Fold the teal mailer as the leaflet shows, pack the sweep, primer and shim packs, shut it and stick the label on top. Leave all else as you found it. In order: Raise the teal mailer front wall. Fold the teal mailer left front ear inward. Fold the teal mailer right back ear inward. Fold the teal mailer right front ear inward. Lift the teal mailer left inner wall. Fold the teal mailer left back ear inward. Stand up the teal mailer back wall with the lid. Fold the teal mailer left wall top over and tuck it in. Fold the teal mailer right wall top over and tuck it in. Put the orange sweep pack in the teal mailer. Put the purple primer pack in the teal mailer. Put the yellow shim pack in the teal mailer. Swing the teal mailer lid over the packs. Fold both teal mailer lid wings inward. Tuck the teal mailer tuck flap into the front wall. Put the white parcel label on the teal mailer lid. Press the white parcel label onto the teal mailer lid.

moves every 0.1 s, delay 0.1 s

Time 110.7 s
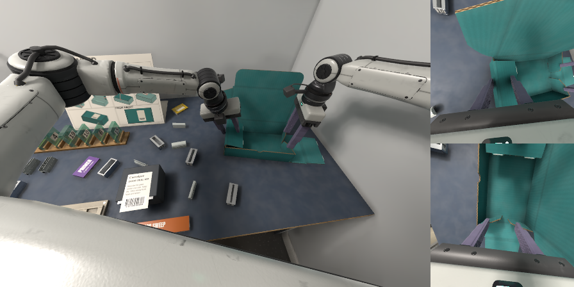C552 R571610340498600498516503599073e604528275 L516612354528591529596474488049e427533314 E512552

L500511512515497510490
L499511512516497510500
L501510510515498509500e522497501
L501508508509499505500e514499501
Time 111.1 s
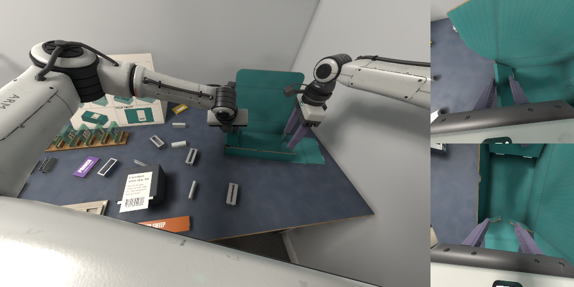C552 R571609340498600497516503599073e603528275 L515614357514585551599491488039e437531315 E512552

hold
hold
hold
L499506506507499503490
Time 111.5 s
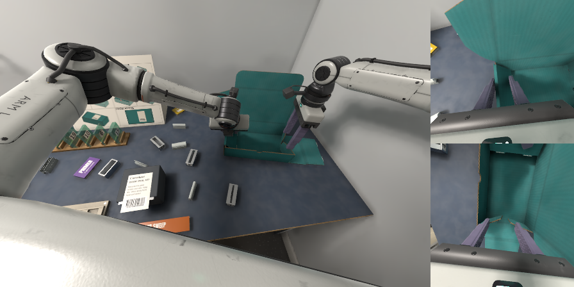C552 R571611340498600497516503599073e603529275 L515617358513584553599493488039e438533315 E512552

L498509509514499504490
L499508509514500503485
L499506508511500502500
L499506507510500501500
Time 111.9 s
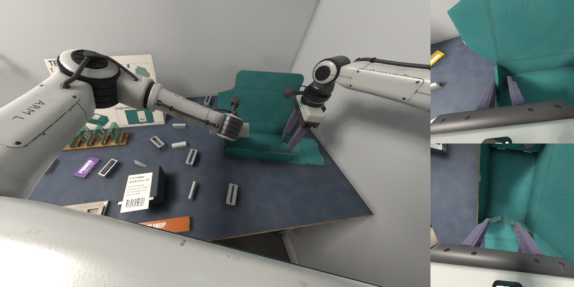C552 R571611340498600497516503599073e603529275 L515619360510573567599498488030e441536315 E512552

L498507508510499500490
L497506511513499499500e506511499
L496506513515500499500e505511499
L496504510510500500500
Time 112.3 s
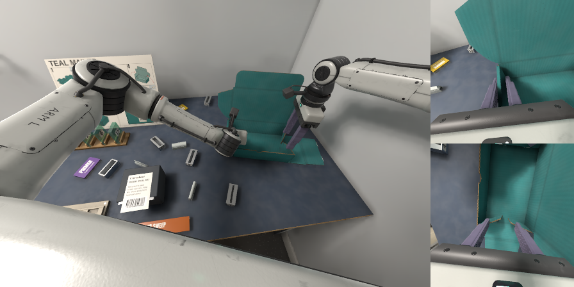C552 R571611340498600497516503599073e603529275 L513620364511557581599499487020e443541315 E512552

hold
hold
L498502503500499501480
hold
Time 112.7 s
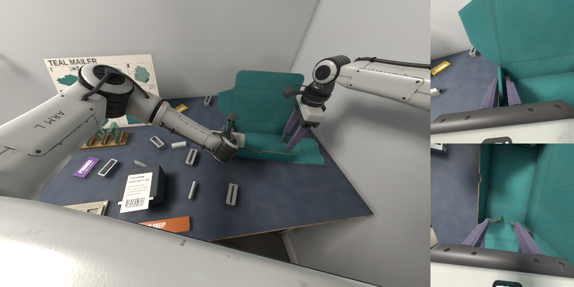C552 R571611340498600497516503599073e603529275 L513620364511554583599500487020e444542315 E512552

hold
L499502503499499500500
hold
hold
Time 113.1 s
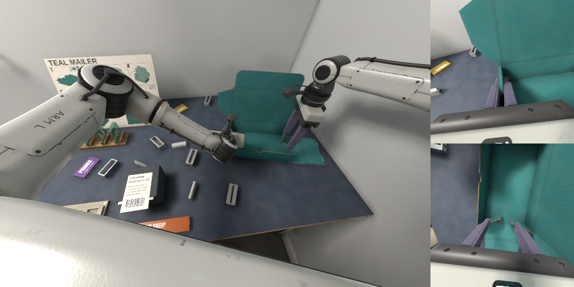C552 R571611340498600497516503599072e603529275 L513620364511554583599500487009e443542315 E512552

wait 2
L499508503499498501508
L498515503
L497522503
L496527504
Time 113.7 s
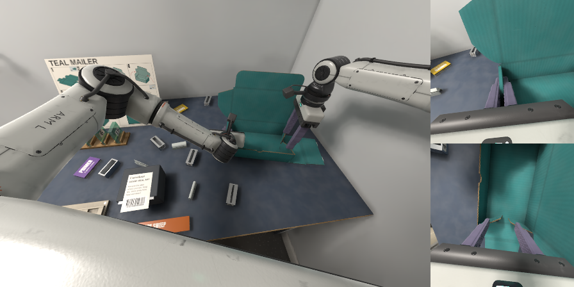C552 R571611340498600497516503599073e603529276 L513621365511554583599500487009e444544315 E512552

L496522503498497501508
hold
hold
hold
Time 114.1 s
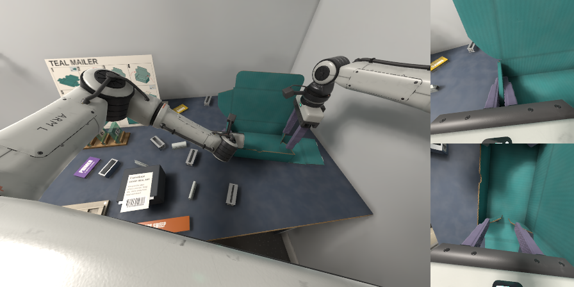C552 R571611340498600497516503599072e603529276 L513624365511558581599499488010e443544315 E512552

L496515505504498501500
hold
hold
R505514498 L496519505
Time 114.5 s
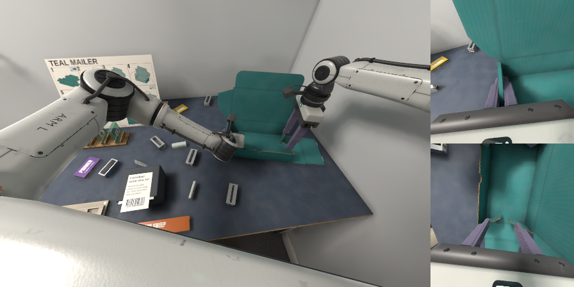C552 R571611340497600497516503599072e603529276 L513624365511558581599499488010e443544315 E512552

R504509498 L496523505
R502504500 L496523505
R500500502 L496523505
R499499503
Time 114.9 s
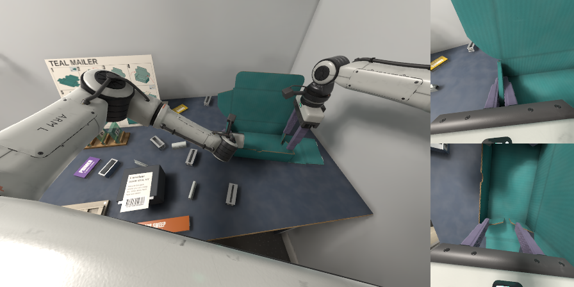C552 R571610340499600496516504599075e603529276 L512624365510558580599499488010e443544315 E512552

hold
R501502503
hold
hold
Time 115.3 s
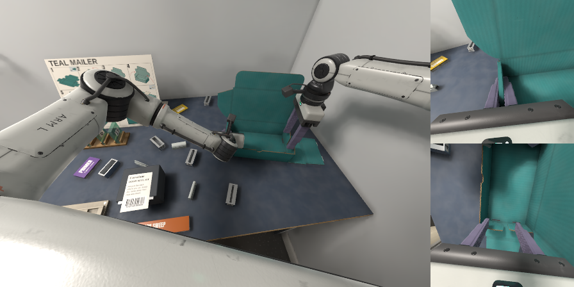C552 R571610339499600496516504599075e602529276 L512624364510558580599499488010e443544315 E512552

hold
hold
hold
R500504504
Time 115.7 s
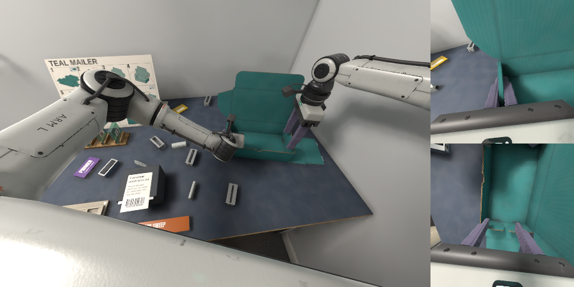C552 R571610339499600496516504599075e602529276 L512624364510558580599499488010e443544315 E512552

R501504505
R501504505
hold
hold
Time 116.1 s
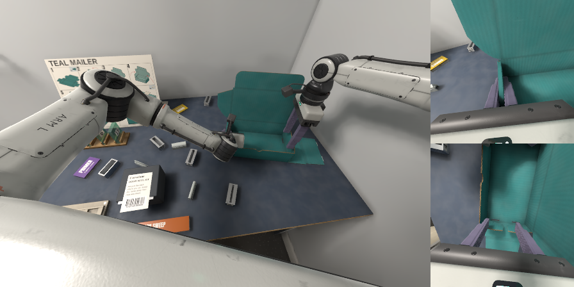C552 R571610340499600496516505599075e602529277 L512624364510558581599499488010e443544315 E512552

hold
R501489499 L497517505504498501490e510509498
R501475495 L498511504
R501469494 L498505504
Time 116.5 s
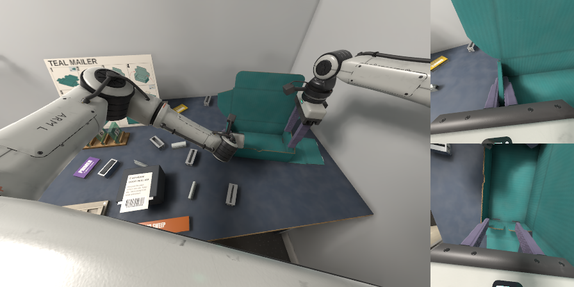C552 R571604338499600496516504599075e603526274 L512624364510558581599499488010e443543314 E512552

R502471493e505483494 L499500504
R502482491e506487493 L499499504
R503496491499501500491
R501504497499508500500
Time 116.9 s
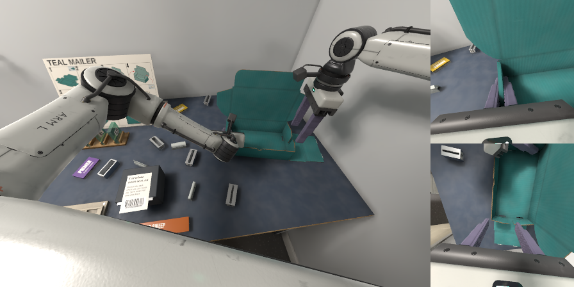C552 R572596334499600495517505598075e606521271 L512623364509557582599500489009e444543314 E512552

R499507505499515500500 L499503501
R497508508499518501500 L491503506
R497508509500519501500 L480503512502501501500
R498508509500519500500 L472503516502502501500
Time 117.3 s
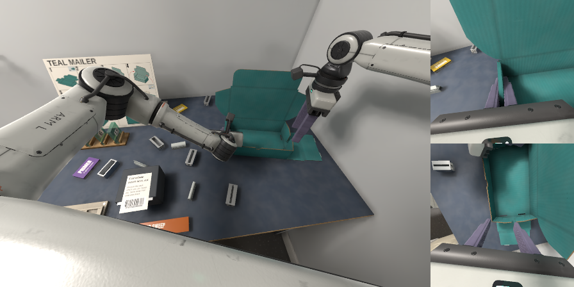C552 R571599337497600495542506591066e604523273 L508623367509557582599500489009e440543314 E512552

R498507509500518500500 L469503518502502500500
R497507509500518500500e494500504 L468503519502502500500
R497507509500518500500 L468503519502502501500e469502496
R498507509500518500500 L467503519502502501500
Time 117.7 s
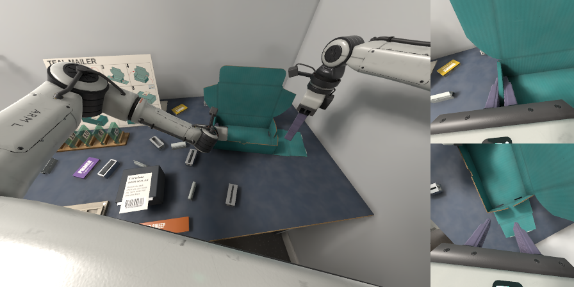C552 R570602341495600495566507575066e601524275 L495623374511556582599500487009e427541313 E512552

R498508509500519500500 L467504519
R498508509500519500500 L468502521503502500500e471507492
R498507509500518501500 L469503517e472508491
R497507509500518501500 L473502515502501501500
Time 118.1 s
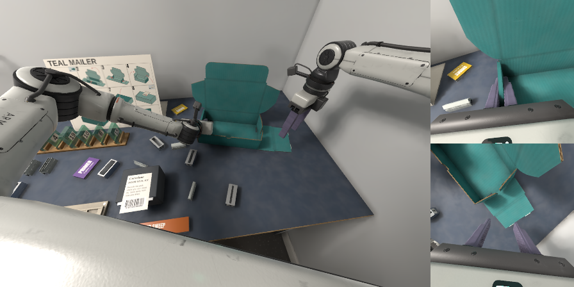C552 R569605344493600497585507553066e599526277 L481623382512557582599500485009e414542310 E512552

R498507509500518500500 L480503512
R498508509500518500500 L489506507502501502500
R498507509500519500500 L496508503502501504500
R498507509500519500500 L498508501503501504500
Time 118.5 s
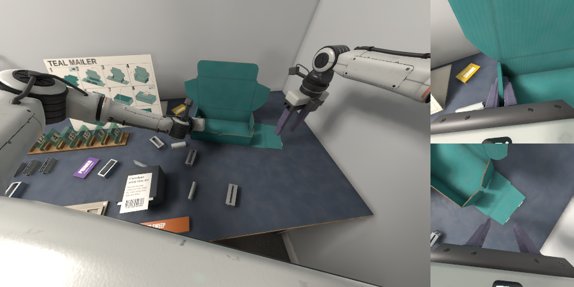C552 R568608348493600498596508526066e596528279 L476624385512558581599501484009e411542309 E512552

R498508509500518501500 L498507501
R497508509500518501500e493503505
R497507510500518500500e491500505
R498506510500518500500
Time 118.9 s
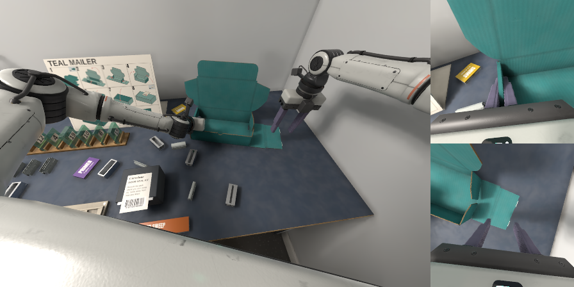C552 R567610352492600501600508498066e593529281 L476624385512558580599502484009e411541309 E512552

R498507509500517500500
R499505506500511500500
hold
hold
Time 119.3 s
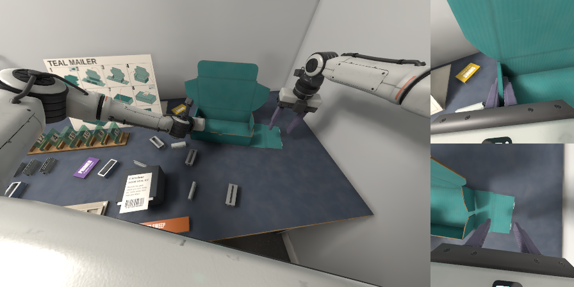C552 R567612354492600502598509481066e591531282 L476624385512558580599502484009e411542309 E512552

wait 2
R500500500
R500499499
R500499499
hold
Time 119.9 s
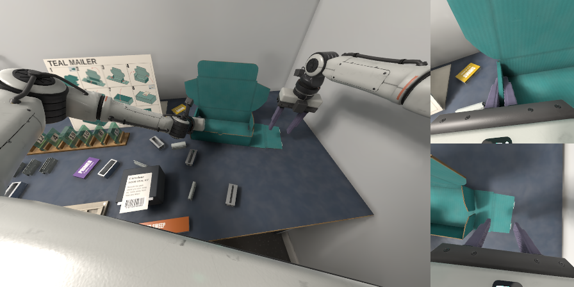C552 R567612354492600502598509482066e592530282 L476624385512558580599502484009e411542309 E512552

hold
R503501507500499500500
R505504512500498500500
R503521509
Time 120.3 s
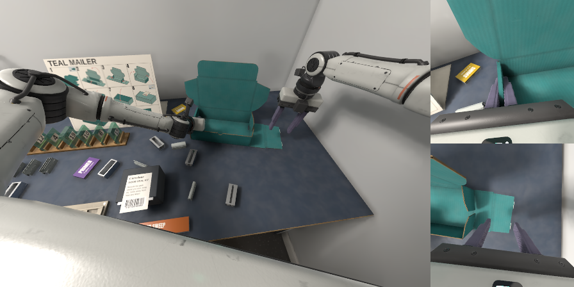C552 R568612356492600502598509483066e589532283 L476624385512558580599502484009e411542309 E512552

R501538503
R499537501
R499526502
R499513502
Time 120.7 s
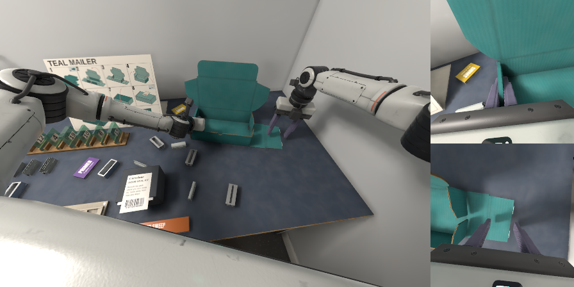C552 R568625357491600502598509483066e585541284 L476624385512558580599502484009e411542309 E512552

hold
R496504501
R492504502
R489504502
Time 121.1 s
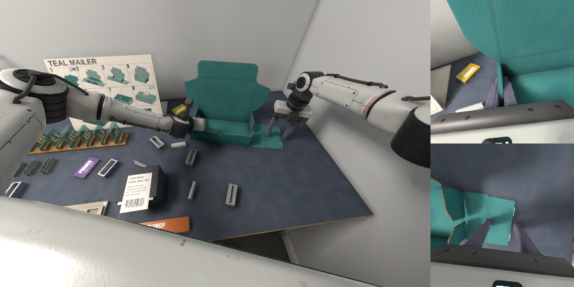C552 R568627357493600502598507483067e584541285 L476624386512558580599502484009e411542309 E512552

R486504502500499502500
R489503502
R492502501
R492499502
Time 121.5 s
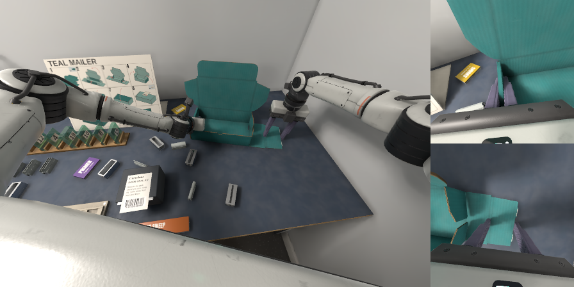C552 R566627358494600501598507483067e583541285 L476624386512558580599502484009e411542309 E512552

R491495502e500494501
R492491501
R492490501
R491489501
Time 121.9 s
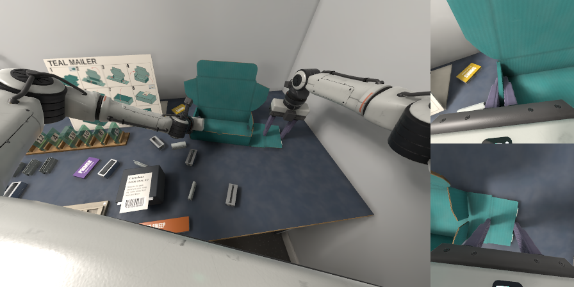C552 R565624358493600502598507484067e583538285 L476624386512558580599502484009e410541309 E512552

R490488501
R490493501
hold
hold
